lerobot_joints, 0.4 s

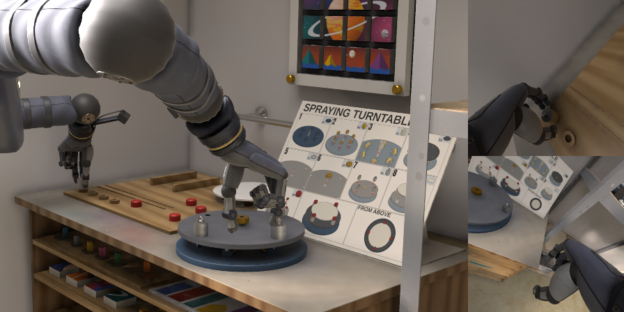R joints 98 70 -117 132 -138 56 -110, 452 -239 152, 0 0 -100, 99 17 0, 36, tips 15 12 124, 15 81 125, 6 44 74, -10 40 66, -21 39 59. L joints -23 50 23 101 17 -92 89, 321 634 40, 0 0 -100, 9 -100 0, 40, tips 15 -20 124, 24 -75 125, 6 -75 125, -10 -41 66, -21 -39 60. Torso joints 709. Base. Camera 46 -1277 461, 33 93 -18, 94 -34 1
{"right_j1.pos": 98.0, "right_j2.pos": 69.6, "right_j3.pos": -117.3, "right_j4.pos": 132.2, "right_j5.pos": -137.6, "right_j6.pos": 55.6, "right_j7.pos": -109.9, "right_grip.pos": 37, "right_thumb_x.pos": 15.2, "right_thumb_y.pos": 11.7, "right_thumb_z.pos": 124.1, "right_index_x.pos": 14.7, "right_index_y.pos": 81.4, "right_index_z.pos": 124.9, "right_middle_x.pos": 6.2, "right_middle_y.pos": 43.5, "right_middle_z.pos": 74.0, "right_ring_x.pos": -9.8, "right_ring_y.pos": 40.4, "right_ring_z.pos": 65.8, "right_little_x.pos": -21.5, "right_little_y.pos": 38.9, "right_little_z.pos": 59.4, "left_j1.pos": -22.5, "left_j2.pos": 50.5, "left_j3.pos": 23.0, "left_j4.pos": 101.4, "left_j5.pos": 16.7, "left_j6.pos": -92.2, "left_j7.pos": 88.6, "left_grip.pos": 42, "left_thumb_x.pos": 15.0, "left_thumb_y.pos": -19.6, "left_thumb_z.pos": 124.3, "left_index_x.pos": 23.7, "left_index_y.pos": -74.6, "left_index_z.pos": 125.3, "left_middle_x.pos": 6.5, "left_middle_y.pos": -74.7, "left_middle_z.pos": 125.1, "left_ring_x.pos": -10.1, "left_ring_y.pos": -40.5, "left_ring_z.pos": 65.6, "left_little_x.pos": -21.2, "left_little_y.pos": -39.3, "left_little_z.pos": 59.5, "t1.pos": 708.8, "forward.pos": 0.0, "left.pos": 0.0, "turn_left.pos": 0.0}

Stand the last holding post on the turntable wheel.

{"right_j1.pos": 98.0, "right_j2.pos": 69.6, "right_j3.pos": -117.3, "right_j4.pos": 132.2, "right_j5.pos": -137.6, "right_j6.pos": 55.6, "right_j7.pos": -109.9, "right_grip.pos": 38, "right_thumb_x.pos": 14.4, "right_thumb_y.pos": 11.8, "right_thumb_z.pos": 124.0, "right_index_x.pos": 14.7, "right_index_y.pos": 81.6, "right_index_z.pos": 124.9, "right_middle_x.pos": 6.2, "right_middle_y.pos": 43.5, "right_middle_z.pos": 74.2, "right_ring_x.pos": -9.8, "right_ring_y.pos": 40.4, "right_ring_z.pos": 65.9, "right_little_x.pos": -21.3, "right_little_y.pos": 38.9, "right_little_z.pos": 59.5, "left_j1.pos": -22.6, "left_j2.pos": 50.5, "left_j3.pos": 23.0, "left_j4.pos": 101.5, "left_j5.pos": 16.7, "left_j6.pos": -92.2, "left_j7.pos": 88.6, "left_grip.pos": 29, "left_thumb_x.pos": 15.1, "left_thumb_y.pos": -25.9, "left_thumb_z.pos": 124.3, "left_index_x.pos": 23.7, "left_index_y.pos": -67.6, "left_index_z.pos": 125.3, "left_middle_x.pos": 6.5, "left_middle_y.pos": -67.7, "left_middle_z.pos": 125.1, "left_ring_x.pos": -10.1, "left_ring_y.pos": -40.5, "left_ring_z.pos": 65.4, "left_little_x.pos": -21.5, "left_little_y.pos": -39.3, "left_little_z.pos": 58.8, "t1.pos": 708.9, "forward.pos": 0.0, "left.pos": 0.0, "turn_left.pos": 0.0}
